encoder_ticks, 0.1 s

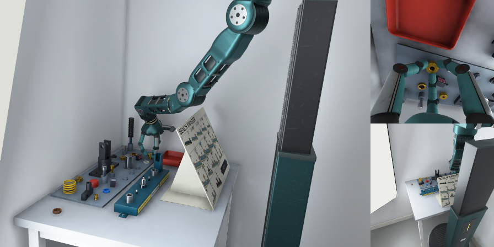R joints 26 30 47 -41 -73 -90, 465 -268 36, 0 0 -100, 26 97 0, 24, tips 0 -20 153, 17 10 153, -19 11 153. Torso joints 801. Base. Camera -20 1106 563, 23 -94 -25, -96 -26 8
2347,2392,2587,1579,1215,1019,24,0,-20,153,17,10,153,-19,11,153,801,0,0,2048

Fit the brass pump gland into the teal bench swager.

2347,2391,2587,1579,1215,1020,6,0,-4,145,-3,-2,141,0,0,141,801,0,0,2048
